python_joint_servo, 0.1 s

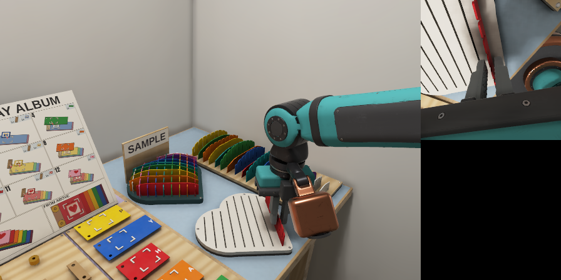R joints -36 -11 123 0 69 -146, 428 269 35, -1 -1 -100, 4 -100 1, 12. Base. Camera -108 450 482, 90 -4 -44, -3 -100 3
arm.servo_j([-0.633, -0.195, 2.140, -0.001, 1.206, -2.548])
arm.gripper.move(0.012)
base.move(0.000, 0.000, 0.000)

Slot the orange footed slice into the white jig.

arm.servo_j([-0.634, -0.199, 2.132, -0.001, 1.218, -2.547])
